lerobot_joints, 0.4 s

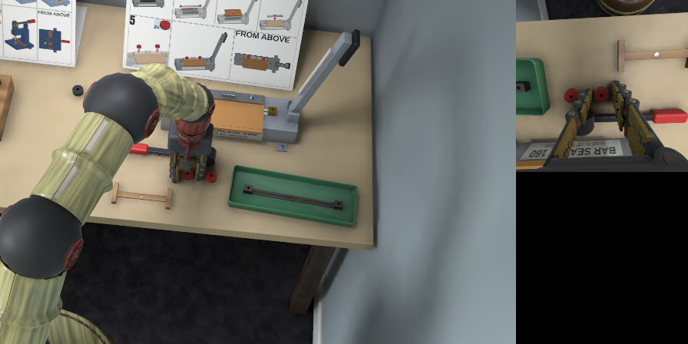R joints 43 34 40 72 1 34 -22, 487 -421 22, 0 1 -100, 37 93 1, 38. Torso joints 286. Camera -391 -116 1665, 44 -24 -86, -30 -95 11
{"j1.pos": 42.9, "j2.pos": 34.1, "j3.pos": 40.0, "j4.pos": 72.0, "j5.pos": 0.7, "j6.pos": 33.9, "j7.pos": -22.0, "grip.pos": 28, "t1.pos": 285.7}

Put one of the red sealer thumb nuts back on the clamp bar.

{"j1.pos": 43.0, "j2.pos": 34.1, "j3.pos": 39.9, "j4.pos": 72.0, "j5.pos": 0.7, "j6.pos": 34.1, "j7.pos": -22.0, "grip.pos": 14, "t1.pos": 285.7}
